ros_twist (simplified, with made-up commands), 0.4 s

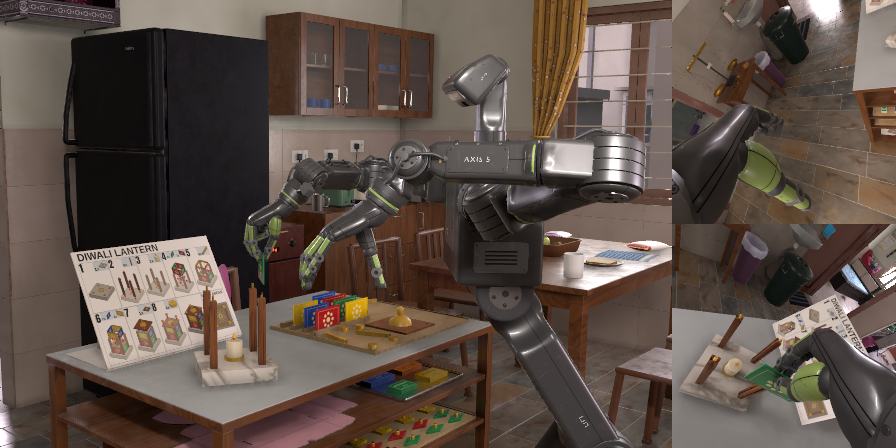R 521 -165 272, 6 0 -100, 98 20 6, 0, tips 14 41 125, 24 54 126, 6 55 126, -10 42 56, -22 42 51. L 314 399 325, 1 0 -100, -100 0 -1, 96, tips 15 12 123, 21 -106 124, 4 -106 125, -13 -107 122, -28 -104 102. Base. Camera 285 1632 574, 3 -99 -12, -100 -4 1

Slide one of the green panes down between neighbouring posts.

right_twist: {linear: {x: 0.007, y: 0.115, z: -0.008}, angular: {x: 0.00, y: -0.02, z: 0.25}}
right_gripper: {position: 0.000}
right_thumb: {thumb_x: 0.000, thumb_y: 0.000, thumb_z: 0.000}
right_index: {index_x: 0.000, index_y: 0.000, index_z: 0.000}
right_middle: {middle_x: 0.000, middle_y: 0.000, middle_z: 0.000}
right_ring: {ring_x: 0.000, ring_y: 0.000, ring_z: 0.000}
right_little: {little_x: 0.000, little_y: 0.000, little_z: 0.000}
left_twist: {linear: {x: 0.000, y: 0.002, z: -0.001}, angular: {x: 0.00, y: 0.00, z: 0.00}}
left_gripper: {position: 0.096}
left_thumb: {thumb_x: 0.000, thumb_y: 0.000, thumb_z: 0.000}
left_index: {index_x: 0.000, index_y: 0.000, index_z: 0.000}
left_middle: {middle_x: 0.000, middle_y: 0.000, middle_z: 0.000}
left_ring: {ring_x: 0.000, ring_y: 0.000, ring_z: 0.000}
left_little: {little_x: 0.000, little_y: 0.000, little_z: 0.000}
cmd_vel: {linear: {x: 0.000, y: 0.000}, angular: {z: 0.000}}
